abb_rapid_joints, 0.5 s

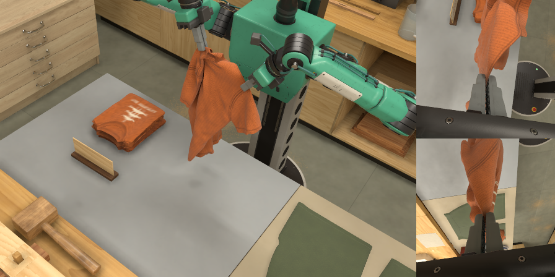R joints 124 27 -77 85 -51 98 -19, 504 -46 546, 0 37 -93, -100 -1 0, 3. L joints 118 45 -80 98 132 -84 -26, 516 122 493, 2 -58 -82, -100 -1 -1, 3. Torso joints 592. Base. Camera 1434 567 1304, -60 -36 -72, -58 81 8
T_ROB_R: MoveAbsJ [123.8,27.5,-77.2,85.4,-51.3,97.9,-19.1], vmax, fine, tool0;
T_ROB_R: g_MoveTo 3.2;
T_ROB_L: MoveAbsJ [118.3,44.9,-79.7,97.5,131.7,-84.3,-26.1], vmax, fine, tool0;
T_ROB_L: g_MoveTo 2.8;
Set_torso [591.7];
Set_base [0.0,0.0,0.0];

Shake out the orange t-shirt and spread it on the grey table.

T_ROB_R: MoveAbsJ [124.0,28.1,-77.4,85.4,-51.3,99.3,-19.6], vmax, fine, tool0;
T_ROB_R: g_MoveTo 0.0;
T_ROB_L: MoveAbsJ [125.5,40.8,-81.9,91.2,130.2,-99.8,-26.1], vmax, fine, tool0;
T_ROB_L: g_MoveTo 5.3;
Set_torso [592.9];
